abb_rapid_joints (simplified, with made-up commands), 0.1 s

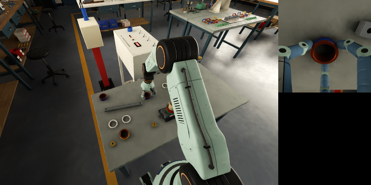R joints 11 44 89 3 40 -73, 530 -111 22, 0 1 -100, 50 86 0, 55, tips 0 -35 147, 31 17 147, -30 18 147. Torso joints 282. Base. Camera 43 178 709, 59 -27 -76, -42 -91 0
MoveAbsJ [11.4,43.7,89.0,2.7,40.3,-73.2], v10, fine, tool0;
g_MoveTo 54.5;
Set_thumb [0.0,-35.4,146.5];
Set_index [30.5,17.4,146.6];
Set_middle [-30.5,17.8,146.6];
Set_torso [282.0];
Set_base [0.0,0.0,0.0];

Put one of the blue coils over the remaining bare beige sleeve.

MoveAbsJ [11.5,43.6,89.0,2.7,40.3,-73.3], v10, fine, tool0;
g_MoveTo 37.5;
Set_thumb [0.0,-22.3,142.5];
Set_index [13.8,8.7,140.7];
Set_middle [-13.7,8.2,140.7];
